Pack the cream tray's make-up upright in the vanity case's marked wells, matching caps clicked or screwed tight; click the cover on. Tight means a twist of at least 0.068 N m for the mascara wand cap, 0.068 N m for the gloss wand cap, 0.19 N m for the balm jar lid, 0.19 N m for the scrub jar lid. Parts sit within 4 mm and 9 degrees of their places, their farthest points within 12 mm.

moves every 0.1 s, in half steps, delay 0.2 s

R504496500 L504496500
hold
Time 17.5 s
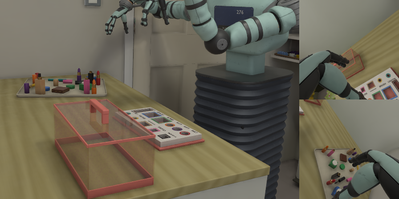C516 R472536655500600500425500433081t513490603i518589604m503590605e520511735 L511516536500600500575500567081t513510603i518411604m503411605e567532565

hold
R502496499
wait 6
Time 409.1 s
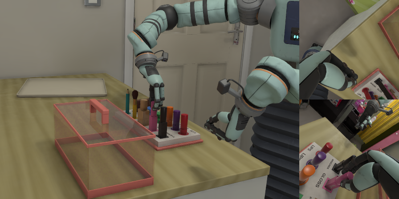C516 R512572495500600500534500406011t509527604i520548605m505553606e522514584 L543569445447525581484403519000t510467604i518462604m503458605e634545434

Rt501498500i500503500m500502500
R503492501t502494500i500507500m500505500
R503486501t502492500i500509500m500507499
R502480499t502494500m500504499
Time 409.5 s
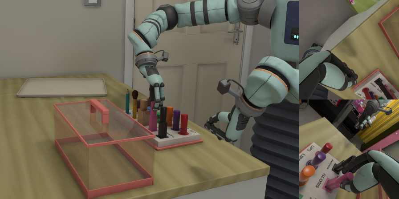C516 R512572495500600500532500405016t509525604i520551605m505556606e522514585 L543569444447525581484403519000t510467604i518462604m503458605e634545434

R504468499t502497500i500505501
R504458500
R503470501
Rt501500500
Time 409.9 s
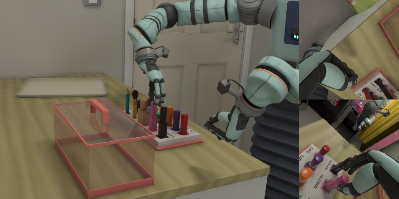C516 R512567495500600500532500405029t512518604i520560605m505560605e522511586 L543569445447525581484403519000t510467604i518462604m503458605e634545434

hold
hold
Rt500498500i500503500
Rt500487501i500516499m500509500
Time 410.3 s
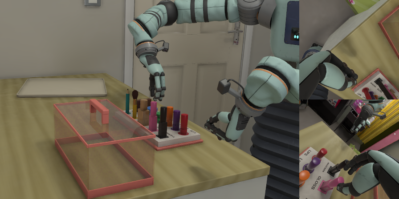C516 R512565495500600500532500405030t512518604i520560606m505560605e522510586 L543569445447525581484403519000t510466604i518461604m503458605e634545434

R504496500t500470498i499534494m500523499
Rt499461491i498541487m499538493
Rt500464485i497530488m498540487
Rt499477487i498519489
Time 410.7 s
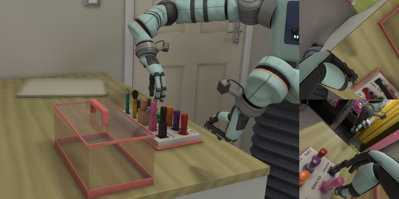C516 R512565495500600500532500405068t512499605i520584603m505576605e522510586 L543569445447525581484403519000t510466604i518461604m503458605e634545434

Rt501489491m499514491
Rt501496495
hold
R496494491500500504500t500502502i500498501m500499500
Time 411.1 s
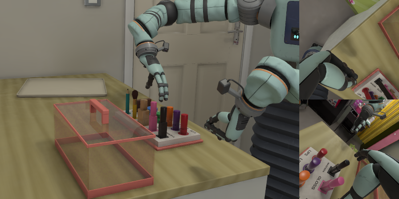C516 R512565495500600500532500405081t512470591i518609591m504609592e522510586 L543569445447525581484403519000t510466604i518461604m503458605e634545434

R483488472497498510500t500503502i500496502m500498501
R468482452493496516500t500501502i500497503m500498502
R456476436492494523500i500499500m500501500
R449472425491494525500t500503502i500498501m500499500
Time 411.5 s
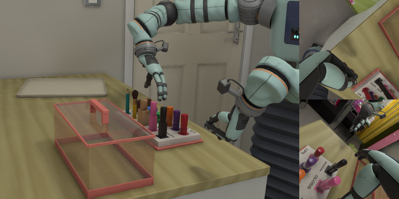C516 R508564491495600499533500406081t513471591i518607592m504609592e521511581 L543568445447525581484403519000t510466604i518461604m503458605e634545434

R448472422489494526500t500501501i500499501m499500500 Li500499500
R448472422488492529500t500502501i500497502m500498501
R446470422488492529500t500504503i500495503m500497502
R446470422489494528500t500499499i500501500m500501500
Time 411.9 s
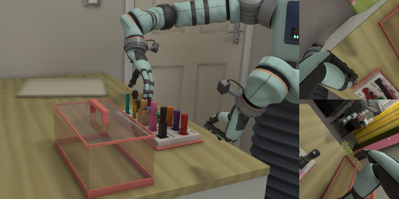C516 R496559474478597490538499407081t513473593i518606593m503609592e519514566 L542569444447525581484403519000t510466604i518461604m503458605e634545434

R449472423489494528500t500502501i500500501m500500501
R455480434491494525500t500498499i500503499m500499501
R468494452492496518500i500501499
R483500472494498513500
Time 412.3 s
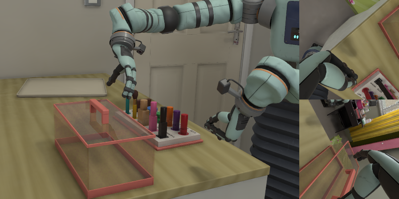C516 R484553457461590481543500410081t513474594i518605594m503608593e521515549 L543569444447525581484403519000t510467604i518462604m503458605e634545434

R494498490
L503496501
hold
hold
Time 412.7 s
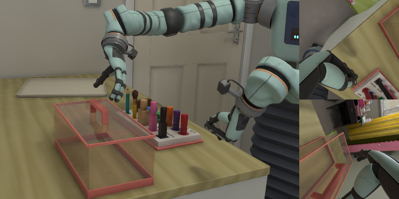C516 R480554451455587478544500410081t513473593i518606593m503606594e522516545 L543569444447525581484403519000t510467604i518462604m503458605e634545434

hold
hold
R504494500
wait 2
Li500498500
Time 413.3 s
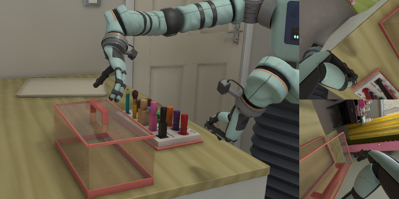C516 R480553451455586478544500410081t513473593i518606593m503606594e522516545 L542569444447525581484403519000t510467604i518462604m503458605e634545434

hold
R503498501t500503502i500497502m500498502
R500508500t500505503i500495504m500496504 Li501498500
R497520499m500496504
R495528498t500503502i500495504m500495504 Li501498500
R494530496500500500500i500494504m500494504
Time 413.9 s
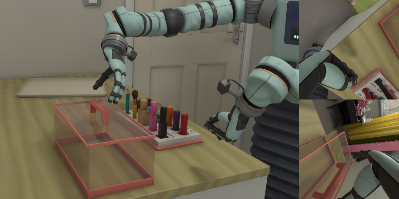C516 R479556451455587478544500410081t513476595i518602596m503603598e523517544 L543569444447525581484403519000t510467604i518462604m503458605e634545434

R497522497t500501501i500494503m500494503
R500512500t500502502i500493504m500494504
R503502501500502500500t500503502m500494503
Rt500504502i500501500m500495503
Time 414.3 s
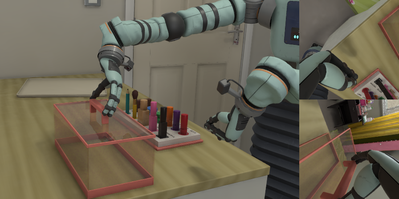C516 R478562450455587478544500410081t513479597i518595601m503596602e524520541 L542569444447525581484403519000t510467604i518462604m503458605e634545434

Rt500499499m500494502
R501498502500500500500t500502500i500495502m500498500
Rt501506502i500490503m500497500
Rt500511504i500489504m500496500
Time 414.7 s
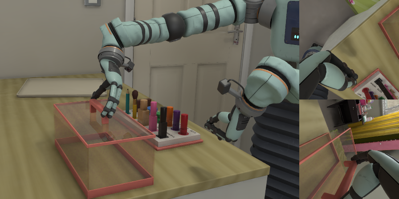C516 R478562450455587478544500410081t512480598i518595601m503593604e524520541 L543569444447525581484403519000t510467604i518462604m503458605e634545434

Rm500495501 Li500498500
hold
Ri499490503
Rt501506502m500494501
hold
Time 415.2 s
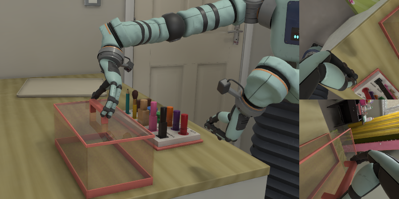C516 R478562451455587478544500410081t512485600i518594602m503593604e524519541 L543569444447525581484403519000t510467604i518462604m503458605e634545434

hold
R503472501
R505442502e491468504
R510410509t498505501
R520390524t495505501
R533396547498498501500
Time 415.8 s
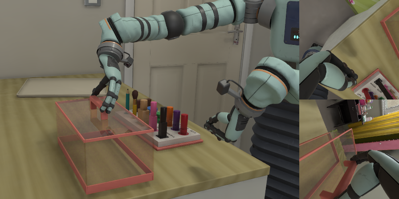C516 R477555451455587478544500410081t516485600i518594602m503593604e522514544 L542569444447525581484403519000t510467604i518462604m503458605e634545434

R543416567
R549440582500498500500
R554456588
R557462591501498497500
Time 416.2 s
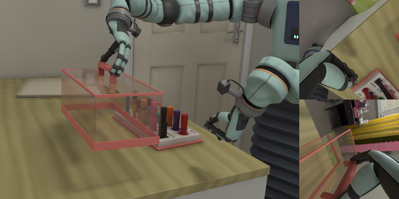C516 R484536462455586477545500410081t514485600i518594602m503593604e518506562 L543568444447525581484403519000t510467604i518462604m503458605e634545434

R559464591t495504501i499489504m501494501e513464594
R559464591502496499500e521458593
R557464591e530454593
R557464591
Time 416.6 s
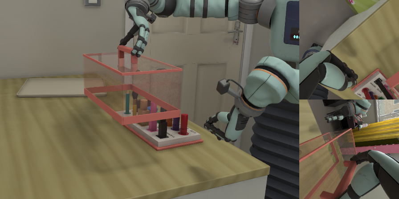C516 R495529482455586477546500411081t514484600i518594602m504593604e521498585 L542569444447525581484403519000t510467604i518462604m503458605e634545434

R557466591499498498500
R557474590
R554488584502498499500
R537512556502498499500
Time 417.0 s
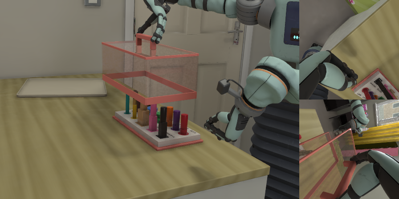C516 R507523503455586476547500412081t513484600i519593602m504593604e533484606 L542569444447525581484403519000t510467604i518462604m503458605e634545434

R519532527
R508524510t498505501
hold
hold
